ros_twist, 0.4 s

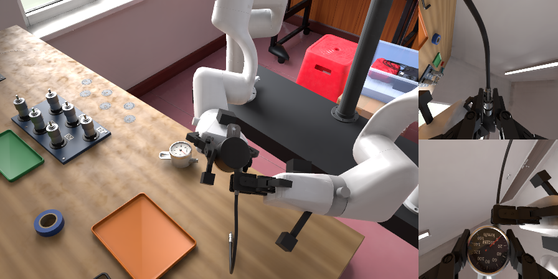R 526 45 236, 55 75 37, -68 66 -33, 58. L 542 102 222, 70 -67 24, 20 51 84, 15. Camera 881 355 730, -51 -52 -69, -71 70 0

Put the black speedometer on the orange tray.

right_twist: {linear: {x: -0.002, y: 0.001, z: 0.000}, angular: {x: 0.03, y: 0.03, z: -0.03}}
right_gripper: {position: 0.049}
left_twist: {linear: {x: 0.000, y: 0.000, z: 0.000}, angular: {x: 0.00, y: 0.00, z: 0.00}}
left_gripper: {position: 0.000}
